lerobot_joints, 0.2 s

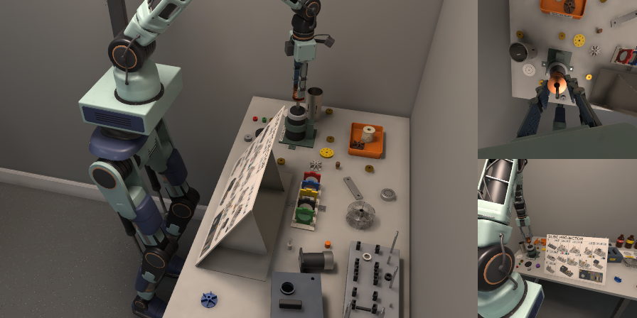R joints -2 36 34 100 -25 51 20, 474 238 205, 1 1 -100, 47 -88 0, 38. Torso joints 427. Base. Camera 697 -1123 1109, -22 71 -66, 95 30 0
{"j1.pos": -2.4, "j2.pos": 35.9, "j3.pos": 34.4, "j4.pos": 100.2, "j5.pos": -25.0, "j6.pos": 51.1, "j7.pos": 19.7, "grip.pos": 27, "t1.pos": 427.4, "forward.pos": 0.0, "left.pos": 0.0, "turn_left.pos": 0.0}

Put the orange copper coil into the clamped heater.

{"j1.pos": -3.5, "j2.pos": 38.2, "j3.pos": 33.0, "j4.pos": 100.1, "j5.pos": -26.2, "j6.pos": 49.2, "j7.pos": 20.4, "grip.pos": 0, "t1.pos": 427.0, "forward.pos": 0.1, "left.pos": 0.2, "turn_left.pos": 0.0}
